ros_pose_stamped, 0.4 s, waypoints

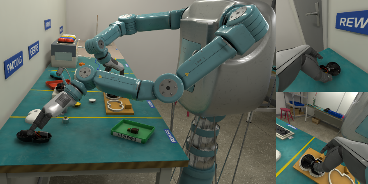R 404 -238 100, 2 -37 -93, -100 -2 -2, 27, tips 15 18 124, 15 76 125, 6 43 74. L 684 178 58, 58 -16 -80, -27 -96 0, 44, tips 15 -7 125, 15 -89 128, 6 -44 72. Base. Camera 528 940 431, -20 -93 -31, -98 18 9
right_pose: {position: {x: 0.4036, y: -0.2380, z: 0.1004}, orientation: {x: 0.700, y: -0.688, z: 0.143, w: 0.127}}
right_gripper: {position: 0.0269}
right_thumb: {thumb_x: 0.0151, thumb_y: 0.0177, thumb_z: 0.1242}
right_index: {index_x: 0.0151, index_y: 0.0756, index_z: 0.1254}
right_middle: {middle_x: 0.0063, middle_y: 0.0434, middle_z: 0.0738}
left_pose: {position: {x: 0.6843, y: 0.1781, z: 0.0579}, orientation: {x: 0.940, y: -0.128, z: 0.314, w: 0.045}}
left_gripper: {position: 0.0443}
left_thumb: {thumb_x: 0.0149, thumb_y: -0.0071, thumb_z: 0.1252}
left_index: {index_x: 0.0152, index_y: -0.0892, index_z: 0.1279}
left_middle: {middle_x: 0.0062, middle_y: -0.0437, middle_z: 0.0723}
base: {forward: 0.0000, left: 0.0000, turn_left: 0.000}

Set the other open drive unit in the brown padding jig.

right_pose: {position: {x: 0.4037, y: -0.2380, z: 0.1003}, orientation: {x: 0.700, y: -0.688, z: 0.143, w: 0.127}}
right_gripper: {position: 0.0271}
right_thumb: {thumb_x: 0.0150, thumb_y: 0.0173, thumb_z: 0.1242}
right_middle: {middle_x: 0.0063, middle_y: 0.0435, middle_z: 0.0737}
left_pose: {position: {x: 0.6952, y: 0.1759, z: 0.0264}, orientation: {x: 0.939, y: -0.132, z: 0.314, w: 0.046}}
left_gripper: {position: 0.0301}
left_thumb: {thumb_x: 0.0149, thumb_y: -0.0203, thumb_z: 0.1247}
left_index: {index_x: 0.0153, index_y: -0.0816, index_z: 0.1256}
left_middle: {middle_x: 0.0062, middle_y: -0.0438, middle_z: 0.0740}
base: {forward: -0.0002, left: 0.0000, turn_left: 0.000}
